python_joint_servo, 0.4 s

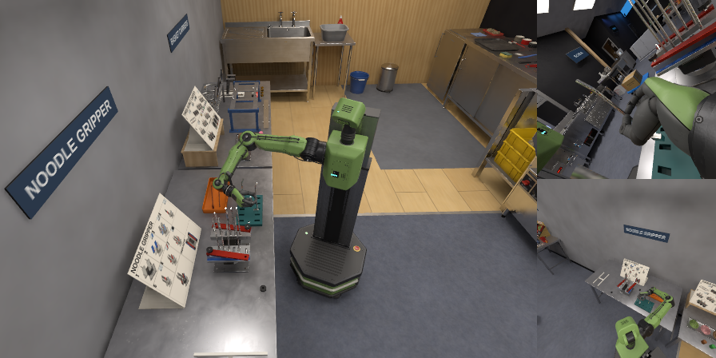R joints -33 92 82 84 141, 338 -356 917, -45 87 -19, 89 46 0, 0, tips 18 38 105, 19 54 108, 7 45 64, -11 42 57. Torso joints 553. Base. Camera 1303 133 1973, -70 -31 -65, -39 92 -2
arm.servo_j([-0.579, 1.604, 1.438, 1.473, 2.468])
arm.gripper.move(0.000)
arm.move_thumb(0.018, 0.038, 0.105)
arm.move_index(0.019, 0.054, 0.108)
arm.move_middle(0.007, 0.045, 0.064)
arm.move_ring(-0.011, 0.042, 0.057)
torso.move(0.553)
base.move(0.000, 0.000, 0.000)

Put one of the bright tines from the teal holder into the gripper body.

arm.servo_j([-0.453, 1.559, 1.355, 1.432, 2.604])
arm.move_thumb(0.019, 0.041, 0.104)
arm.move_index(0.020, 0.050, 0.106)
arm.move_middle(0.007, 0.044, 0.064)
arm.move_ring(-0.010, 0.042, 0.057)
